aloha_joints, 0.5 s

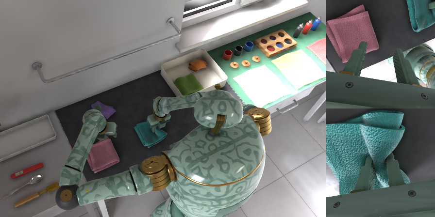R joints 65 9 -76 97 95 -115 120, 410 42 21, 1 11 -99, -2 -99 -11, 19. L joints 68 81 -47 130 130 -103 48, 390 302 207, 14 -27 -95, -54 -83 15, 45. Torso joints 285. Base. Camera -288 493 1451, 46 -32 -83, -49 -87 6
[1.185, 1.406, -0.817, 2.267, 2.277, -1.800, 0.845, 0.41, 1.130, 0.152, -1.328, 1.697, 1.664, -2.012, 2.100, 0.18, 0.285, 0.000, 0.000, 0.000]

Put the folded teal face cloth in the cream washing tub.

[1.185, 1.407, -0.817, 2.266, 2.278, -1.801, 0.844, 0.41, 1.129, 0.140, -1.331, 1.680, 1.662, -2.009, 2.097, 0.08, 0.285, 0.000, 0.000, 0.000]
